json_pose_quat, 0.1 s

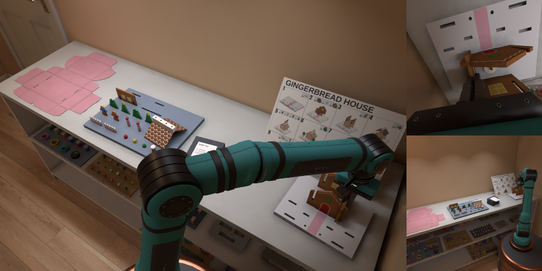R 408 -539 80, 0 0 -100, 41 91 0, 5. Camera -227 -277 959, 66 21 -72, 25 -97 -5
{"arm": {"position": [0.408, -0.539, 0.080], "rotation": [0.002, -0.211, -0.977, -0.001], "gripper": 0.005}}

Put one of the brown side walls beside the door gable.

{"arm": {"position": [0.408, -0.539, 0.077], "rotation": [0.002, -0.211, -0.977, 0.000], "gripper": 0.000}}
